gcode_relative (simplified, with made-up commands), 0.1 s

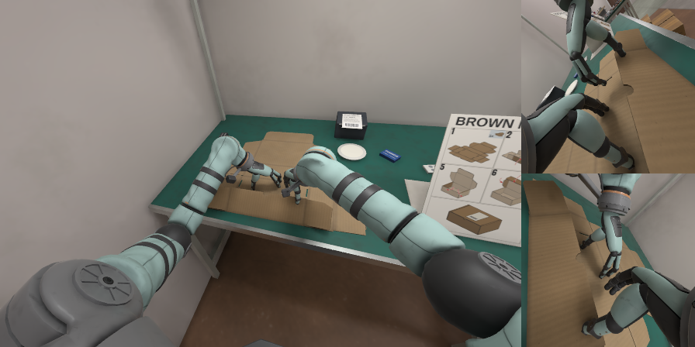R 536 233 828, -1 -2 -100, 62 78 -2, 59, tips 16 0 104, 18 72 106, 4 72 105. L 541 341 794, 2 -1 -100, -63 77 -2, 79, tips 12 5 104, 18 -86 105, 3 -86 105. Base. Head 34 35. Camera 160 50 1313, 57 45 -69, 54 -83 -10

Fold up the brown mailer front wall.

T1 G91 G1 X0.0 Y0.0 Z0.0 A0.0 B0.0 C0.0 S43.9
T1 M100 (thumb) -1.1 1.7 0.1
T2 G91 G1 X0.0 Y0.0 Z0.0 A0.0 B0.0 C0.0 S79.5
